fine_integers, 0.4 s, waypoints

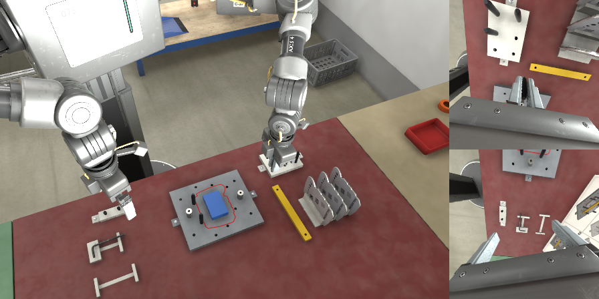R 464 -186 231, 0 0 -100, 100 6 0, 110. L 575 242 103, 0 0 -100, 96 -29 0, 11. Camera 914 -244 911, -47 40 -79, 63 78 2
46409,-18568,23091,21485,22918,-69,11000,57487,24242,10338,25199,18711,19,1093

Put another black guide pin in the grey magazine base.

46426,-18585,22940,21490,22925,-91,11000,59866,9477,10080,25196,18701,1,0
